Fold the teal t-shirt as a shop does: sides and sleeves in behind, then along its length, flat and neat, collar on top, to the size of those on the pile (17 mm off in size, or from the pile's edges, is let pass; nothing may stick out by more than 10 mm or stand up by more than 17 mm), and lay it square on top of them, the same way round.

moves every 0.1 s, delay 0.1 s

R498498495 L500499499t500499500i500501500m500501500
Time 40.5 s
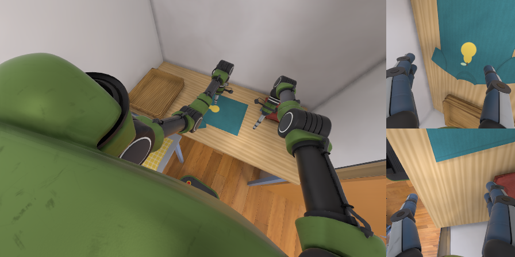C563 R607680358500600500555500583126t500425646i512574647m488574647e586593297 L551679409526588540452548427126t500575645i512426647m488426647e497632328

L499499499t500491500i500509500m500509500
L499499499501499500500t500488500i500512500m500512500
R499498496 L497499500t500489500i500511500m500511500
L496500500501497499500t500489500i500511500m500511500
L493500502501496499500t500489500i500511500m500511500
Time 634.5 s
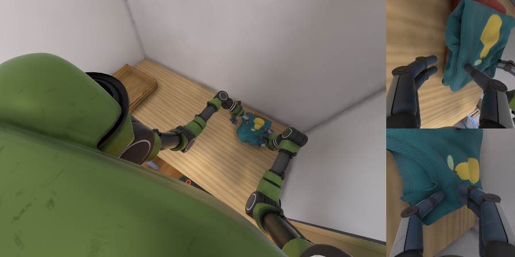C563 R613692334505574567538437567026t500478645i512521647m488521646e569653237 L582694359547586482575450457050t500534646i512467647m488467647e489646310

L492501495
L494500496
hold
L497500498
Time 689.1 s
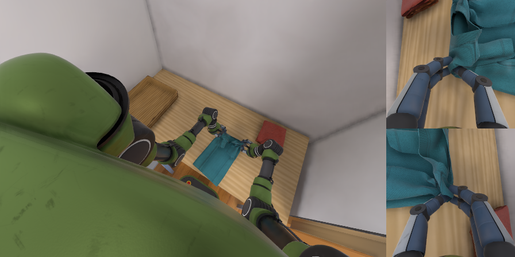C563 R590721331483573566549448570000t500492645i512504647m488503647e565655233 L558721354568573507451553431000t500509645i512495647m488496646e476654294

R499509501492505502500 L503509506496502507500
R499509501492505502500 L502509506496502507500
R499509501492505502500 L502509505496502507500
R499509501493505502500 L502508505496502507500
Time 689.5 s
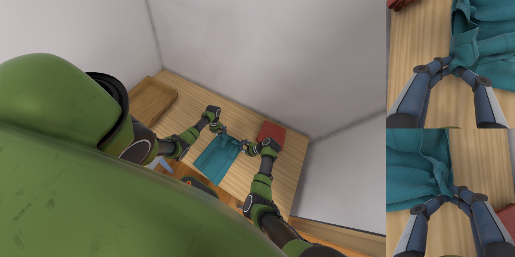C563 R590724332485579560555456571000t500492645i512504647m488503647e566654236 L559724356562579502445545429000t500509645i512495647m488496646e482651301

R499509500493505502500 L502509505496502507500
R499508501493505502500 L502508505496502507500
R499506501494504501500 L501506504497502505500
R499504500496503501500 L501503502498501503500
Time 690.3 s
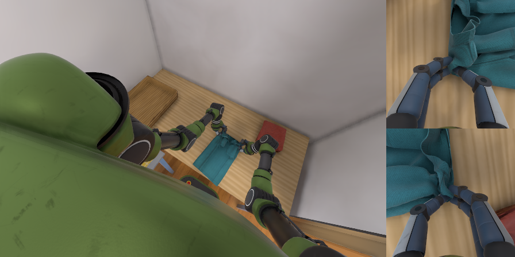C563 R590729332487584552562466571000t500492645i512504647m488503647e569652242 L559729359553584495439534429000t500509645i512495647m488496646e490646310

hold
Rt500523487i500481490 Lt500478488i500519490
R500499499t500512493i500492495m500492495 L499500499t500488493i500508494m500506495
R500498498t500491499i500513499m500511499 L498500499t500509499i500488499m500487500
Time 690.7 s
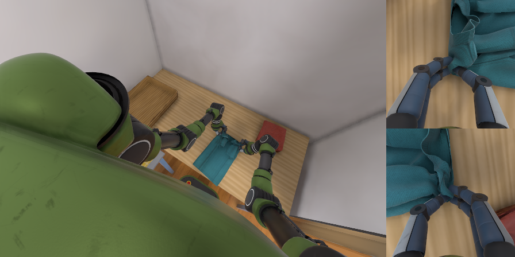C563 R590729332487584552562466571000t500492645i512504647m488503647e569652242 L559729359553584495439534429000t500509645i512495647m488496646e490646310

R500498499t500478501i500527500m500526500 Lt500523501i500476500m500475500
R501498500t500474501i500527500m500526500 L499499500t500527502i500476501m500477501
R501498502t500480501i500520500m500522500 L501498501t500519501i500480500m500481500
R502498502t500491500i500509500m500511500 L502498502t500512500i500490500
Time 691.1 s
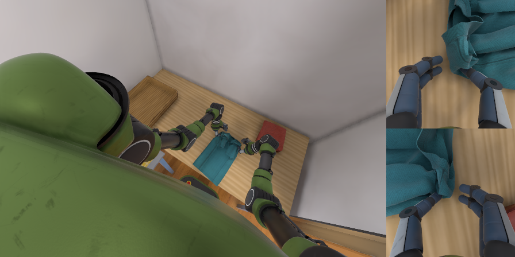C563 R590728332487584552562466571038t500471646i512528647m488526647e569652242 L559729359553584495439534429038t500528645i512474647m488474647e490646310

R502498502t500495500i500503500 L502499502t500508500
R502498502 L502499502t500507500
R502498503 L503499502
R503498504501500499500 L504498503501500499500
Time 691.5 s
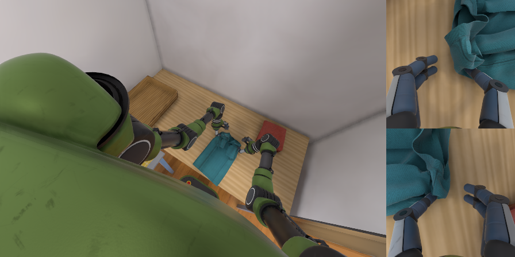C563 R591728333487584552562466571051t500465645i512533647m488533647e570651243 L560728360553585495439534429052t500536645i512467647m488467646e491644312

R504497506 L505498503
R504497507 L506497504t500501501
R504496507501500499500 L506497505501500499500t500499501
R504497507502500499500t500501500 L507497506502500499500t500498501
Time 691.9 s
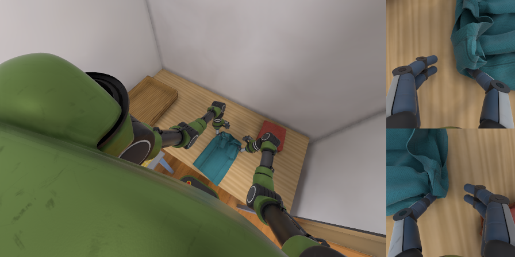C563 R593727336488584553561465571052t500464645i512533647m488533647e570650245 L562727362554584495439535429055t500539645i512467647m488467646e492644313

R504497507 L507497505502500498500t500497500
R505496508502500499500 L508496506t500497500
R505495508502500498500t500501500 L507496506502500498500t500497500
R505495509 L507496506
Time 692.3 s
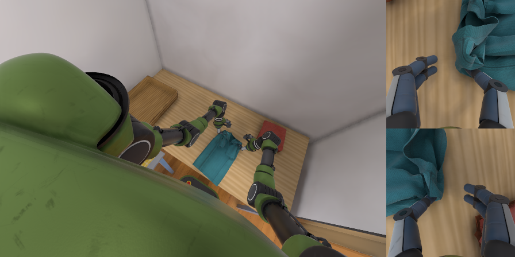C563 R595726339489583555561462570051t500465645i512533647m488533647e572649247 L565726364556583497440538430052t500536646i512467647m488467646e494642315

R505496508502500498500 L507496506502500499500
R505496508 L508495506502500498500
R504497507502500499500 L507496505
R504497507502500499500 L506497504502500498500
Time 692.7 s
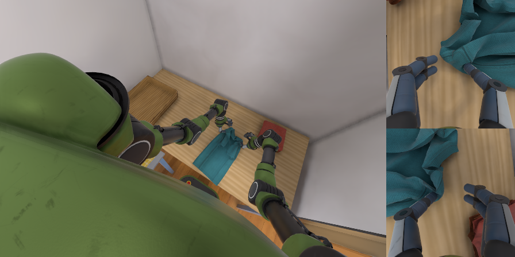C563 R596725341491582556560460569051t500465646i512533647m488533647e572649248 L568725366557582499440540431051t500535646i512467647m488467646e495640316

R503497506 L505497503
R502497505501500498500 L504497503502500499500
R502498504501500498500 L504497502
R501498504 L504498502501500499500
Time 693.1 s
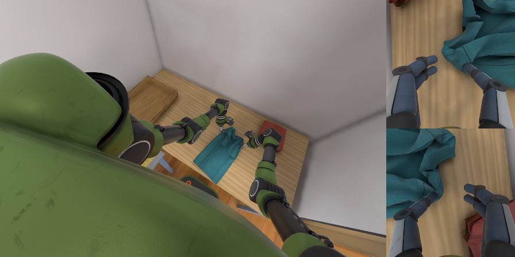C563 R598724344492582557559458569051t500465646i512533647m488533647e573648250 L570725368558582500441542431051t500535646i512467647m488467646e496639317

R501498503501500499500 L503498502501500499500
R501498502 L502498501
R501499501 L501498501
R501499501501500500500
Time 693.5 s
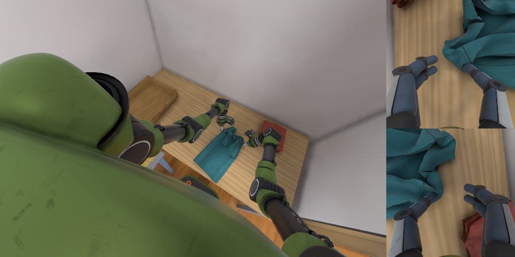C563 R598724345493581558559457568051t500465646i512533647m488533647e573647251 L571724369559581501441543432051t500535646i512467647m488467646e497639318

R500499500
hold
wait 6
R500498499t500505500i500495500m500495500 L498498499t500494500i500505500m500504501
R500496498 L497496499
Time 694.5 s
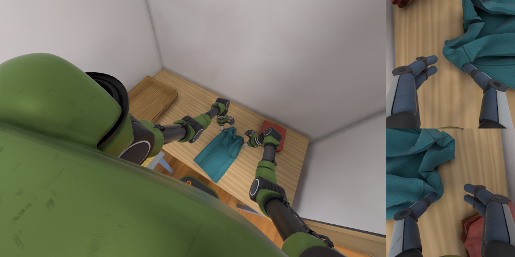C563 R599724345493581559559456568051t500465646i512533647m488533647e574647251 L571724369559581501441543432051t500535646i512467647m488467646e498638318

R501492496t500505500i500495500m500495500 L496492499t500494499i500505500m500505500
R502487494t500501500i500499500m500499500 L494487499t500498500i500501500m500502500
R502483490t500506499i500496499m500496499 L490482498t500495499i500503499m500504499
R500480487t500503500i500498500m500498500 L487479497t500499500i500502500m500503500
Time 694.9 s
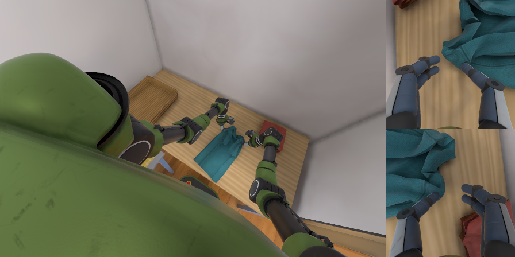C563 R599722344493581559559456568041t500470646i512528647m488528647e573648250 L570722369559581501441543432040t500529646i512472647m488471647e496640317

R494482484500499500500t500505499i500496499m500496499 L485481493500500499500t500497499i500503499m500503499
R489484481500498501500t500499500i500499500m500499500 L484484488499499499500t500501500i500501500m500501500
R483489479500498502500t500499500 L484489483498499499500
R480492477499498503500 L484491481
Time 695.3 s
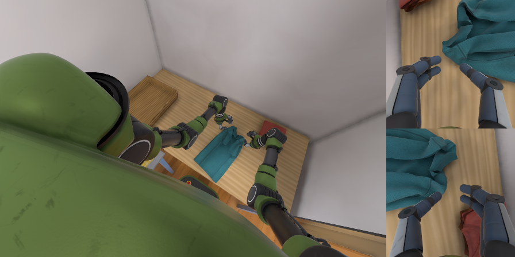C563 R598716340492581559558456568034t500474645i512525646m488525646e571651244 L565716367559581501442544432035t500526645i512474646m488474646e490645312

R478494477499497503500 L484493480498499500500
R477494477 L484494479497499500500
R476496478500497502500 L485496478
R475499479500498502500 L486498477498499500500
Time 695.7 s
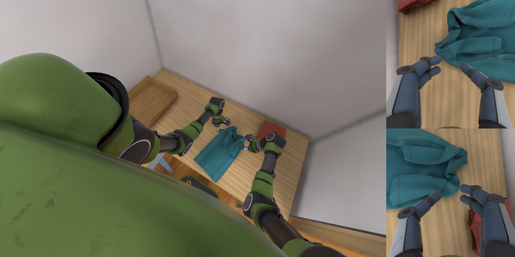C563 R591713332488581557558459570035t500473645i512526646m488526646e566654237 L560713361559581500443542430036t500527645i512474646m488474646e485649305

R474501480500498502500 L488500475
R474502480500498502500 L489502474499499500500
R474503481500498502500 L490503474499499501500
R474504481500498502500 L490504474499499501500
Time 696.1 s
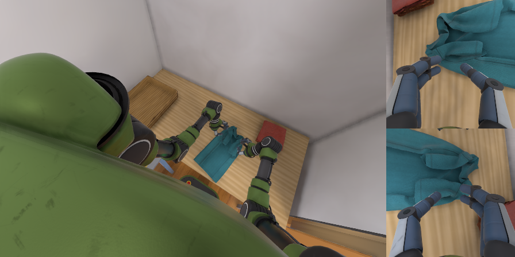C563 R582713325485581557557460572035t500473645i512526646m488526646e561656229 L556713353559581499443541428036t500527645i512474646m488474646e480653298

R474504481500498502500 L490504474499499501500
R475503482500498502500 L490504475499499500500
R478502485 L491503479499499500500
R482502488 L493502483499499500500
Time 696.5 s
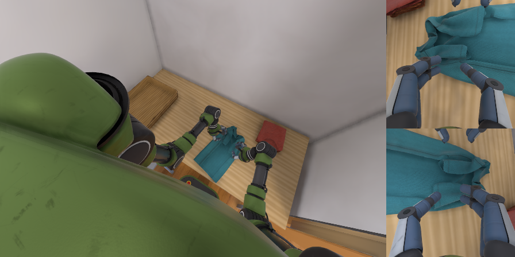C563 R573715319482580557556461573035t500473645i512526646m488526646e557657222 L552715344558581499444539427036t500527645i512474646m488474646e475655291

R488501492500499501500 L496501489
R493501495 L498500493
hold
L499500498
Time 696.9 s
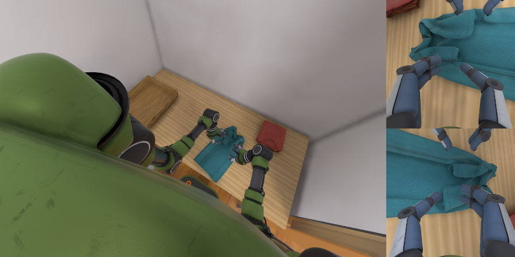C563 R568715316480580556556462574035t500473645i512526646m488526646e556657218 L551715340558581499445538426036t500527645i512474646m488474646e472656288

hold
hold
Lt500499500m500501500
R500500498499502500500 L500500499t500493498i500505499m500505499
R501500498498504501500 L501502499500499501500t500498500i500501500m500501500
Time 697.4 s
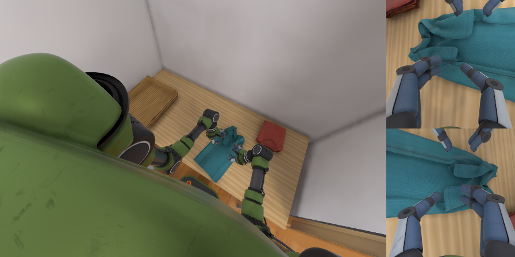C563 R568715316480580556556462574035t500473645i512526646m488526646e556657218 L550715339558581499445538426035t500527645i512474646m488474646e472656287

R501499498498507502500 L503503498501499502500t500492498i500506499m500506499
R502499497497511503500 L504505497502499503500t500501501i500500501m500501501
R504498496496515504500 L505506497502499503500t500497500i500503500m500503500
R505498496494518505500 L506508497503498504500t500503502i500499501m500499501
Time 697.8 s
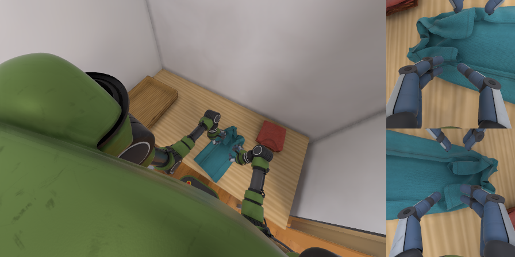C563 R569715315483582555564466569035t500473645i512526646m488526646e555657217 L551717339556583500444538426027t500522644i512478646m488478646e473656287

R506498496494520506500 L507509496503498504500t500502501
R506499496493522506500 L507511496503498504500
R506499495493523506500 L507511496503498504500
R506499496493523507500 L506510497503498504500
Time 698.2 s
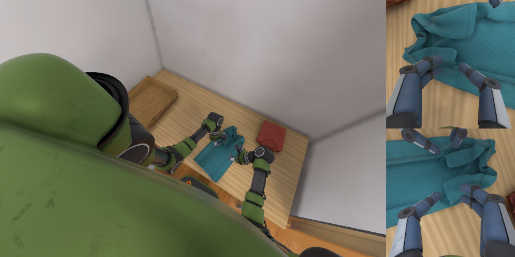C563 R571715314492585551583477551035t500473645i512526646m488526646e554657216 L554721338551586505444538426029t500524646i512478647m488478647e474655288

R505499497492522507500 L505509497502498504500
R505499498492522507500 L504508498502498503500
R504499499492522507500 L503507499
R504499499491522508500 L502507499
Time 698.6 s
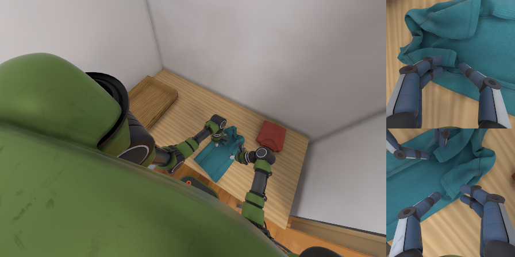C563 R573715313497589545594487531035t500473645i512526646m488526646e554657215 L556724337548587508444537426029t500524646i512478647m488477647e476655288

R504500499491521508500 L501506499501500501500
R504500499491521508500 L501506500
R504500499491521508500 L501505500501500501500
R503500500491522508500 L502504501501499501500
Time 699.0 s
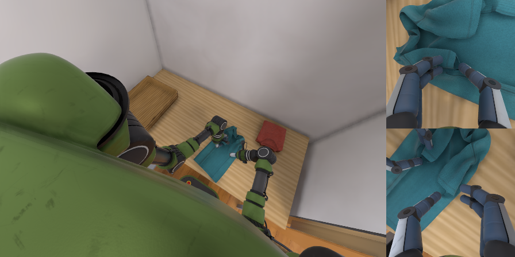C563 R575715313499593535600499506035t500473645i512526646m488526646e555657216 L556727337547588509444537426029t500524646i512478647m488477647e477655289

R503500500491521508500 L503504502
R503500501490521508500 L504502505
R503500501489520508500 L505501507
R502501502489520508500 L505500508
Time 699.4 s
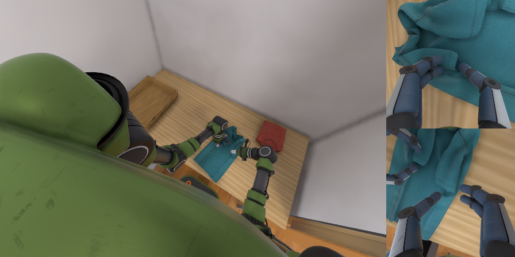C563 R576716313497597525598508480035t500473645i512526646m488526646e556657218 L558728339546588510444537426029t500524646i512478647m488477647e478655290

R502501502489520508500 L505500508
R502501502490519507500 L505499508
R502500502491517506500 L504499506
R502500501493513505500 L504499505
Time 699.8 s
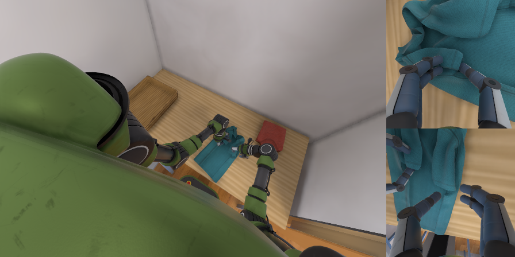C563 R577716313492599513589513456035t500473645i512526646m488526646e557657221 L559728341546588510444537426029t500524646i512478647m488477647e481654292

R501500500495510504500 L503499504
R500500499497506502500
R500500499498504501500
L500499500
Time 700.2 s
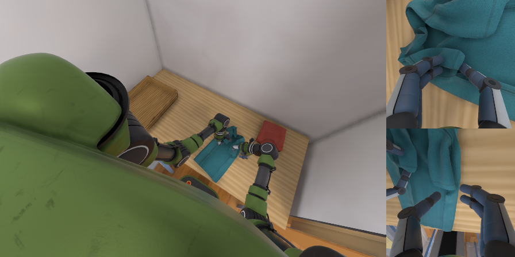C563 R577716313489599508583514446035t500473645i512526646m488526646e558657223 L561728343546588510444537426029t500524646i512478647m488477647e482653294

hold
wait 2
R499499500 L499500498t500495500i500504500m500505500
L499500497i500505500
L499501496t500495500i500505500m500506500
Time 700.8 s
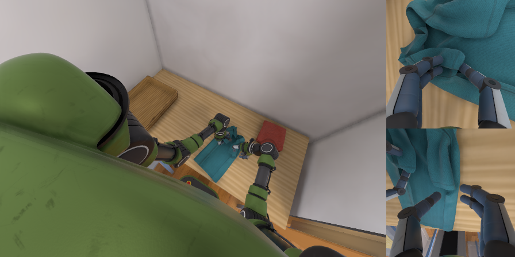C563 R577716313489599507582514445035t500473645i512526646m488526646e558657223 L561728343546588510444537426028t500523646i512478647m488478647e482653294

Lt500494500i500505500m500506500
L499501497t500495500i500505500m500506500
L499500497t500494500i500505500m500506500
L499500497t500494500i500505500m500506500
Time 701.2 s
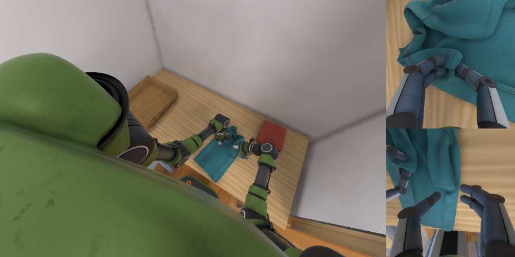C563 R577716314489599507582514445035t500473645i512526646m488526646e558657223 L561728342546588510444537426014t500516646i512484647m488485647e482653293

L499500497t500494500i500506500m500506500
L499501497t500494500i500506500m500506500
Lt500494500i500506500m500506500
Lt500493499i500507499m500507499
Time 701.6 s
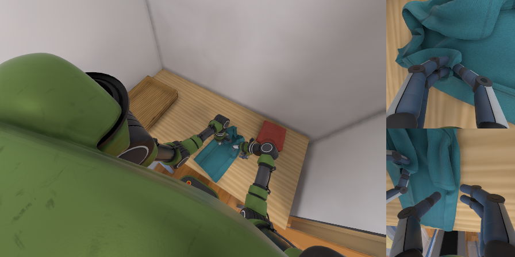C563 R577716314489599507582514445035t500473645i512526646m488526646e558657223 L560729341546588510444537426003t500510646i512489647m488492647e482653293

Lt500492499i500507499m500508499
Lt500497499i500508499
Lt500497498i500506498m500504498
Lt500486493i500511495m500512494
Lt500476488i500516491m500517491
Lt500471483i500521488m500522488
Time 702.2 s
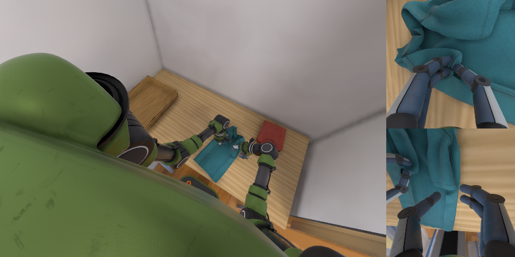C563 R577716314489599507582514445035t500473645i512526646m488526646e558657223 L560729341546588510444537426000t500509647i512493648m488495648e482653293

Lt500472484i500521489
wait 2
Rt500504500i500496500m500496500 L499499499
L498498499500501500500
R498500501t500501500i500499500m500499500 L496495499501502500500
R497501502t500508498i500495499m500495499 L494491499502503500500
R495501504499500499500t500502500i500499500m500499500 L492487498502504500500
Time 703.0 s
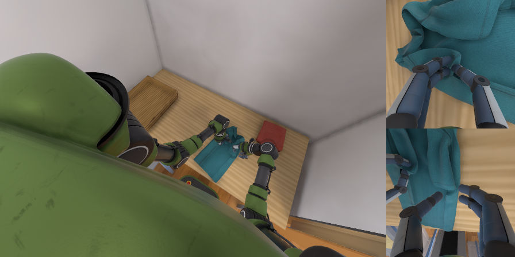C563 R577716314489599507582514445029t500476645i512523646m488523646e558657223 L560728341546588510444537426000t500508647i512493647m488495648e481653293

R494502505t500507498i500495499m500495499 L490484499503505499500
R493502506499500498500t500497501i500501501m500501501 L488482499503506499500
R493503507499500498500t500497501 L486481501504507499500
R492504508499500497500 L486483505504509500500
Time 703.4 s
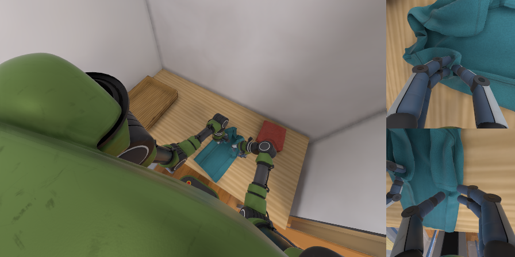C563 R575717315490599506582512445021t500481644i512520646m488520646e559656224 L557724341547588510440540431000t500508647i512493647m488495648e478655290

R491506508499500497500 L486485509504510500500
R490507508498500497500 L486487513503511501500
R490508508498500497500 L485488515503511501500
R490508508 L485488516503511501500
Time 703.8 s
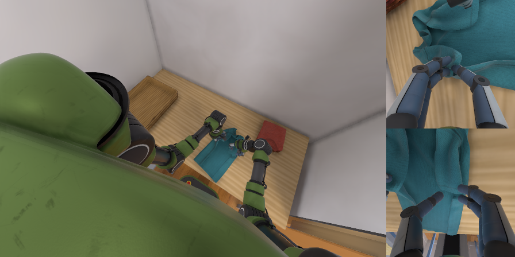C563 R573719318493600504583508444027t500478645i512521647m488521647e559656226 L552718344549587508433543440000t500508647i512494647m488495648e476655289

R490508508499500497500 L485489517503511500500
R490508508499500497500 L486489517503512500500
R490508507498500497500 L486490517503512501500
R492509505 L485493517503512502500
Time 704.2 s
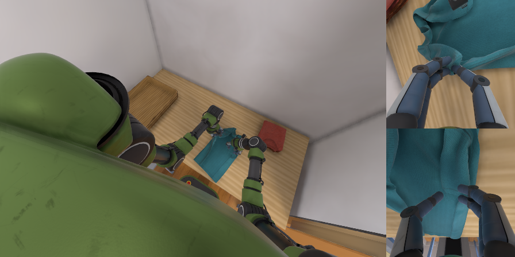C563 R570722321497600502583504444027t500477645i512521647m488521647e559656229 L547714350549587504425545451000t500508647i512494647m488495648e476655291

R495509503499500498500 L484497517503512502500
R498510501 L484500518503513502500
R498510500 L484501518503513503500
R499510500 L485501517502512503500
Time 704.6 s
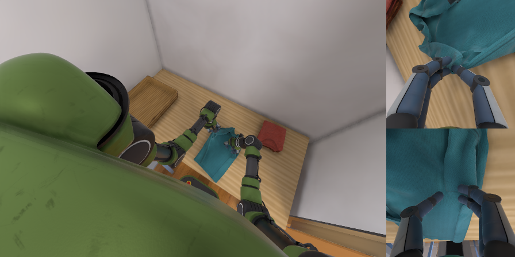C563 R568726323499600500583501444027t500477645i512521647m488521647e559655231 L542713356548588500418545465000t500508647i512494647m488495648e477654294

R499509500500500500500 L485502516502511503500
R499508499 L488501513502510502500
R499506499500500499500 L490501510502508502500
R499504499 L494500506
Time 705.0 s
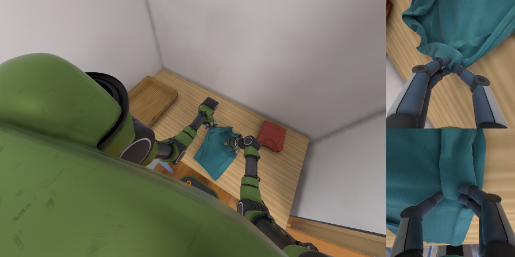C563 R567730323499600500583501444027t500477645i512521647m488521647e559655232 L537714362545589495412543479000t500508646i512494647m488495648e478653298

L497500503501503501500
R499501499
L499499500
hold
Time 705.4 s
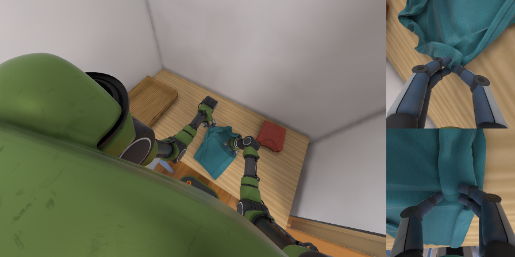C563 R567730323500600500583500444027t500477645i512521646m488521647e559655232 L536714364544590494411542483000t500508646i512494647m488495648e478653299

hold
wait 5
R500501499498500499500t500504500i500496500m500495500
R501501500497500497500
R501500500496500495500t500504500i500496500m500495500
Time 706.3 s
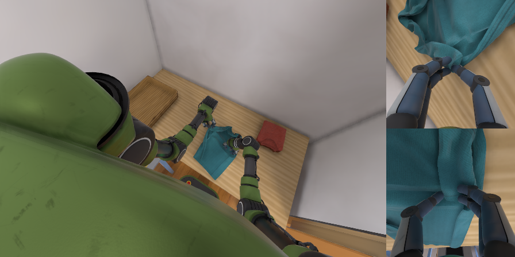C563 R567731323501600499583499444023t500479645i512519646m488520647e559655232 L535714364543590494411542483000t500508646i512494647m488495648e478653299

R501500500496500494500t500504500i500496500m500495500
R501500499t500504500i500496500m500495500
Rt500504500i500496500m500495500
Rt500505500i500496500m500495500
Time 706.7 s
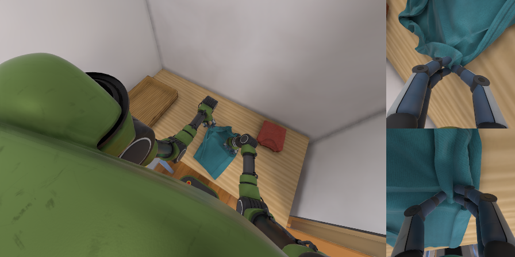C563 R568731323507600495583492445012t500484645i512514646m488513647e559655234 L535714364543590494411542483000t500508646i512494647m488495648e478653299

R500500498i500496501m500495500
R501500498t500505500i500496501m500495500
Rt500505500i500496500m500495500
Rt500505500i500495500m500495500
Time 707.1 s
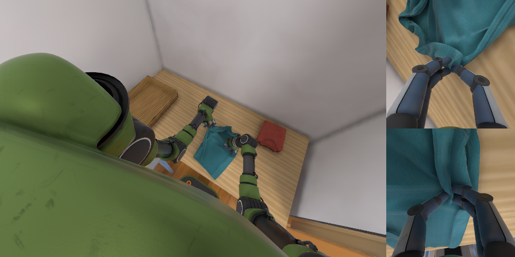C563 R568731323507600495583492445003t500489646i512510647m488508647e559655234 L535714364543590494411542483000t500508646i512494647m488495648e478653299

Rt500505500i500494500m500494500
Rt500506500m500494500
Rt500502499i500493499m500493499
Rt500504498i500495499m500496498
Rt500513494i500490496m500489495
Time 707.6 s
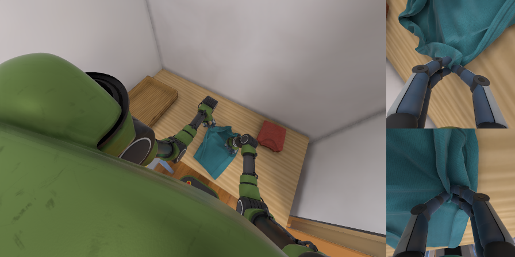C563 R568730323507600495583492445000t500490647i512506648m488506649e559655234 L535714364543590494411542483000t500508646i512494647m488495648e478653299

Rt500522489i500485492m500483491
Rt500527485i500480489m500478489
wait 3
R500498499
R500495499
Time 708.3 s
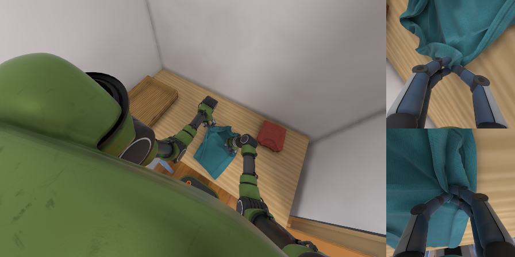C563 R568731323507600495583492445000t500492646i512505647m488506648e559655234 L535714364543590494411542483000t500508646i512494647m488495648e478653299

R501490499501499501500
R501485499502498502500
R502481498502498503500
R503480498502497503500
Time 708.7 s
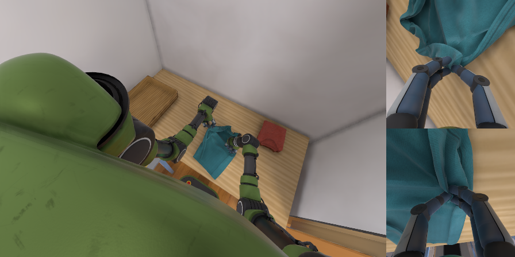C563 R569727323505600496584493446000t500492646i512504647m488506648e559655233 L535714364543590494411542483000t500508646i512494647m488495648e478653298

R505481497503496503500
R507483497504493502500
R509485496505491502500
R511487496506490502500
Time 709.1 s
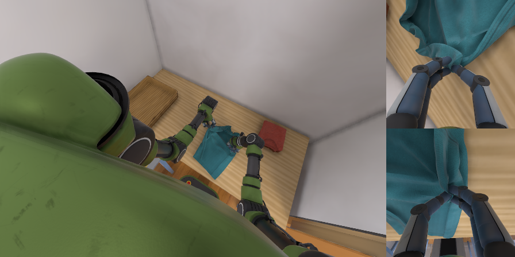C563 R570721322502600500587498451000t500492646i512504647m488505648e559655231 L535714364543590494411542483000t500508646i512494647m488495648e478653299

R509490496505492502500
R506493497503494501500
R503496498
hold
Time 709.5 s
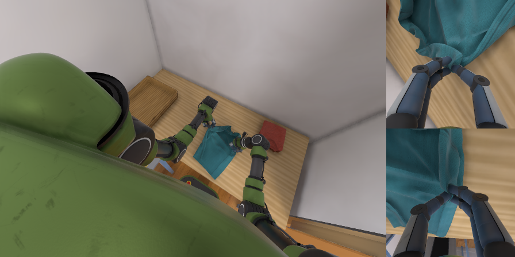C563 R573718321500600506591502459000t500492646i512504647m488505648e560656230 L535714364543590494411542483000t500508646i512494647m488495648e478653299

hold
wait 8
R500500499501500500500
hold
hold
